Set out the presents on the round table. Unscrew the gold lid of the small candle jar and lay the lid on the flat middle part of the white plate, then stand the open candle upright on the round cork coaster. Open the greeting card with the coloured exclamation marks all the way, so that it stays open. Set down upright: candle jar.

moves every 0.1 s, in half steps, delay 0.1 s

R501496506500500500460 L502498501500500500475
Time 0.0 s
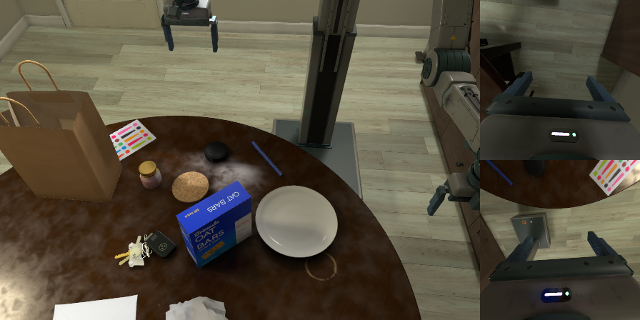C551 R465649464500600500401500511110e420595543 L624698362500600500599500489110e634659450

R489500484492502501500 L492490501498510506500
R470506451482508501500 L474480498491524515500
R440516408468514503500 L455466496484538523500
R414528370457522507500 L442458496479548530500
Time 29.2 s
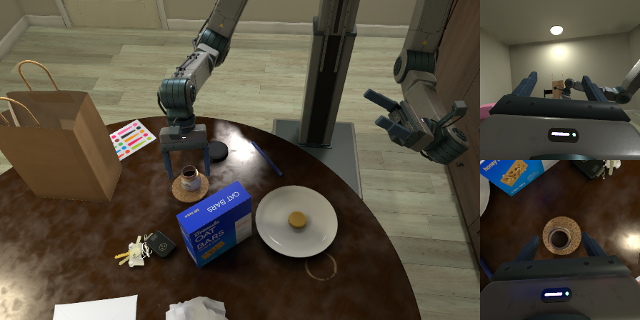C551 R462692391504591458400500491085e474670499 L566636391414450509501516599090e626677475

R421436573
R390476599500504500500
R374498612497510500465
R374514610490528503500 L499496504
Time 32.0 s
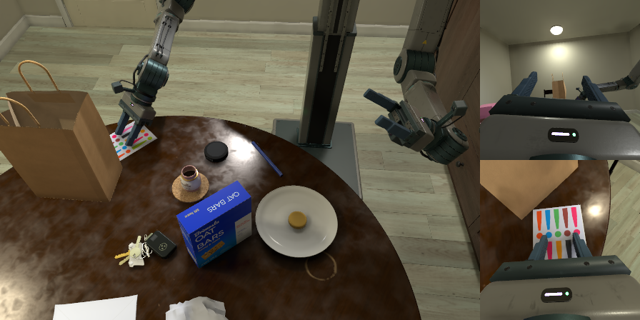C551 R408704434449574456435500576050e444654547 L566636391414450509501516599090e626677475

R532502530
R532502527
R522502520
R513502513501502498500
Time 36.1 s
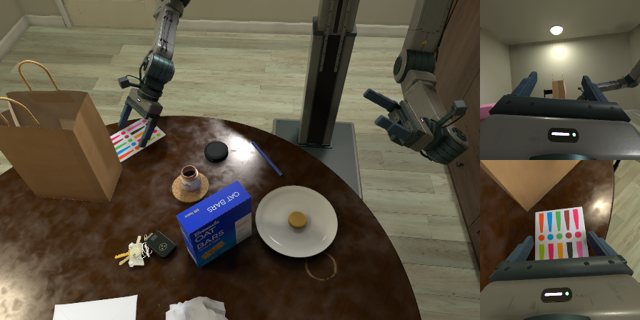C551 R413703435453574453434505575110e443651551 L565636391414450509501516599090e626677475

R502502501
R503502500
R504502498
R505502496
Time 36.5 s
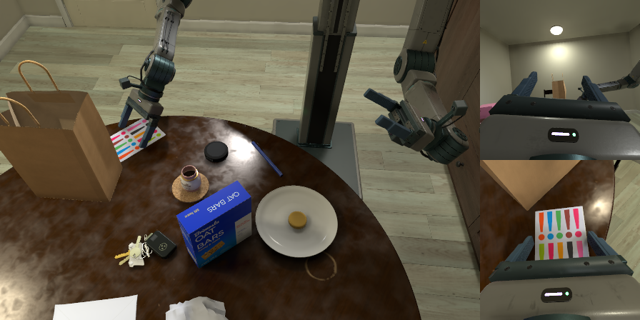C551 R413704435452574453434504575110e443652551 L566636391414450509501516599090e626677475

R506500495
R506500495
R506502495
hold
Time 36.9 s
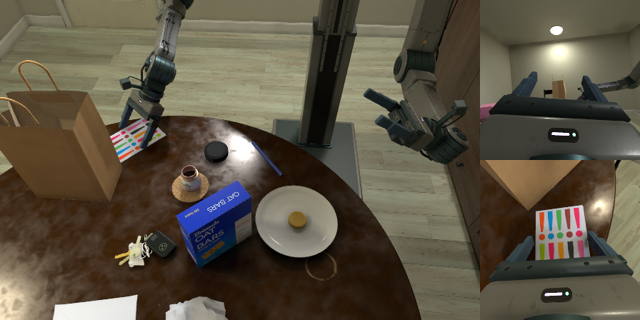C551 R414704435452574453434504575110e444653550 L566636391414450509501516599090e626677475

hold
hold
R503502500500500500500
R503502500502500501500
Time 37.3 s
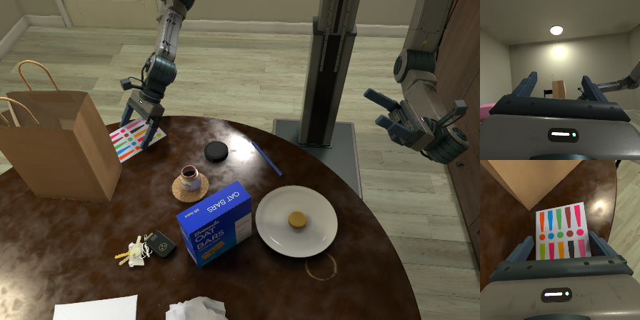C551 R414704434452574453434504575110e445654550 L566636391414450509501516599090e626677475

R504502498505500504500
R506502499505500504500
hold
hold
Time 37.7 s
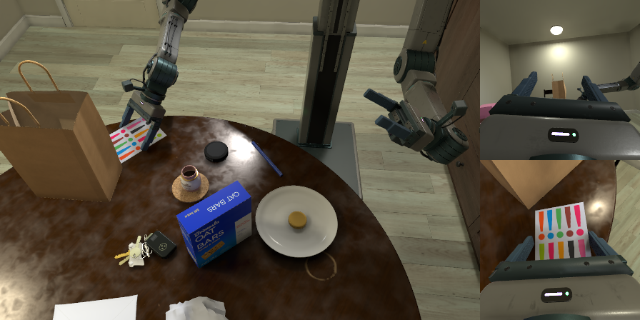C551 R414704434450574455434500575110e446656549 L566636391414450509501516599090e626677475

R502500501
R502500501498498499497
R502500501500500500496
hold
hold
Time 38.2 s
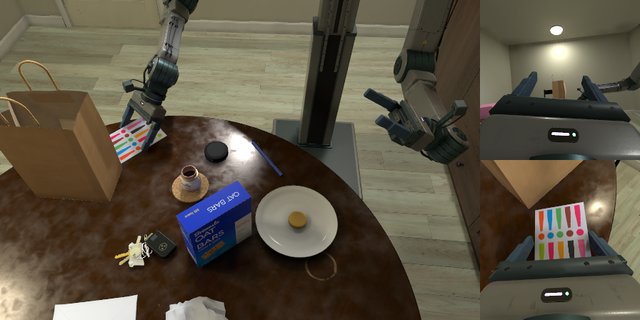C551 R414704434450574455433500575110e447656549 L566636391414450509501516599090e626677475

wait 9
R500500503
hold
hold
hold
hold
hold
R500500503500500500497
hold
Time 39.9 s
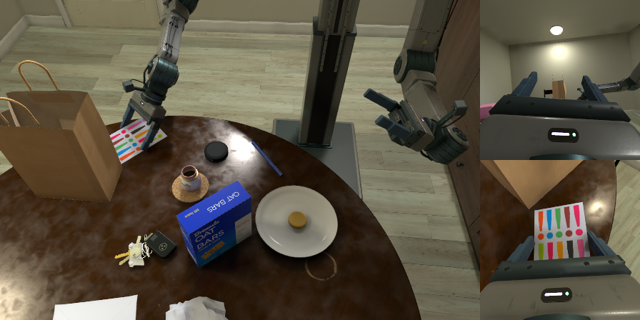C551 R414704434450574455434500575106e447656549 L566636391414450509501516599090e626677475

R500500503500500500496
hold
R502500501
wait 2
R502500501504498501500
R502500501508498506500
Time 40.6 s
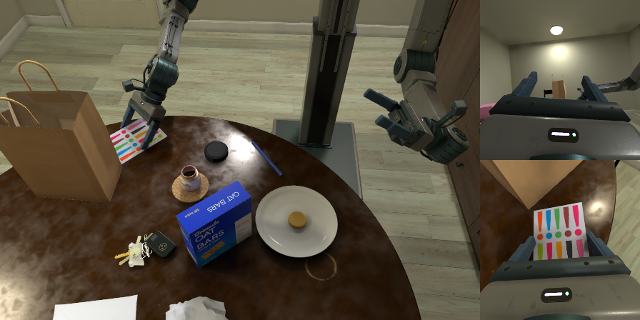C551 R414704434450574455434500575102e446656549 L566636391414450509501516599090e626677475

R502498501513500510500
R503494500516500515500
R503492500522500517500
R504490498526500522500
